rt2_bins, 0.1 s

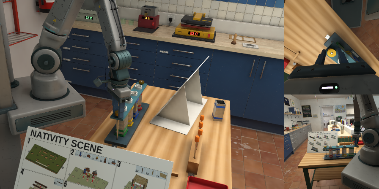R 248 -263 152, 0 -1 -100, 6 100 -1, 40. Base. Camera -248 -1070 714, 54 71 -45, 82 -57 8

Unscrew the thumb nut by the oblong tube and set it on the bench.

0 128 128 128 128 128 85 163 128 128 128
